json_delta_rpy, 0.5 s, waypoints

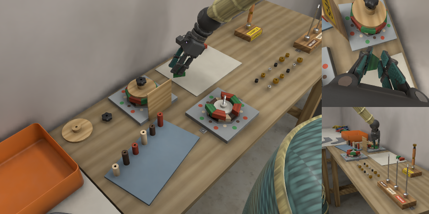R 814 130 102, 1 50 -87, 100 1 2, 25. Camera -131 351 865, 69 -11 -71, -18 -98 -2

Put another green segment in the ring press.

{"arm": {"position": {"x": -173.5, "y": -66.0, "z": 39.9}, "rotation": {"roll": -0.3, "pitch": 0.5, "yaw": 6.6}, "grip": 0.17}}
